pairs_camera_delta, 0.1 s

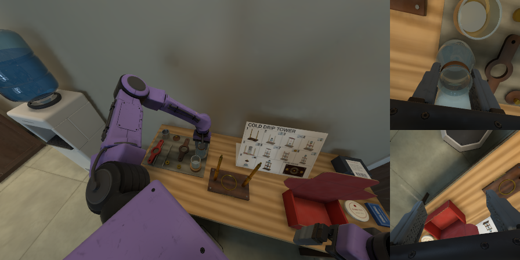R 273 267 268, 0 67 74, -73 -51 46, 94. L 40 100 796, 0 67 75, -98 -16 15, 46. Base. Head 43 48. Camera 792, 0 -67 -74

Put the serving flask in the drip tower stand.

R: position x=+0 y=+1 z=+0 rotation rx=+0.1 ry=+0.0 rz=+0.0 | L: position x=+8 y=-42 z=-52 rotation rx=+0.0 ry=+0.0 rz=+0.1 grip=-7
